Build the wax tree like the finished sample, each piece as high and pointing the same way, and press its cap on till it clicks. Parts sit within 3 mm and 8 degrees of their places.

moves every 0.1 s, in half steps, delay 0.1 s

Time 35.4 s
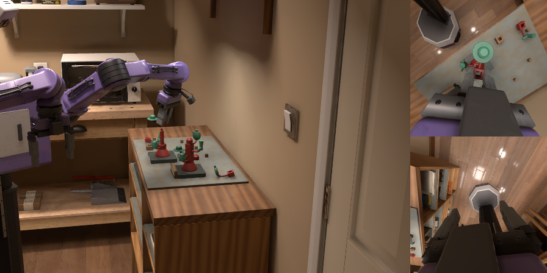C516 R395618597500600500425500434094e321579560 L462629742473595517554500584023e429568664

L498512499
L498514499
L500514500
L500514500
L500514500
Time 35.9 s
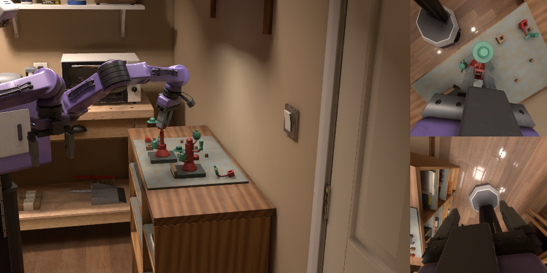C516 R395618597500600500425500434094e321579560 L461632742473595517554500584023e429569664

L500514500
L500514500
L500512500
L500514500
L500514500e505512494
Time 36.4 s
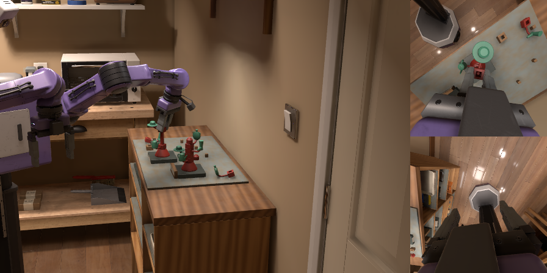C516 R395618597500600500425500434094e321579560 L462635742473595517554500584023e430570664

L500514500
L500512500
L499514502
L499514502
L500514503
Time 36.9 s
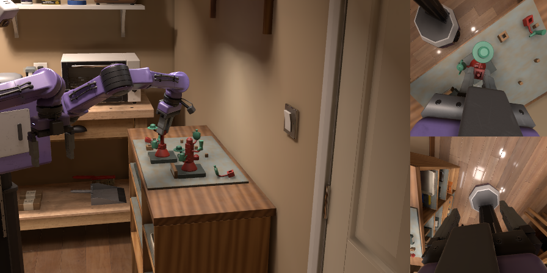C516 R395618597500600500425500434094e321579560 L462639742473595517554500584023e431572663

L502512501
L502512501
L500514500
L500514500
L500514500
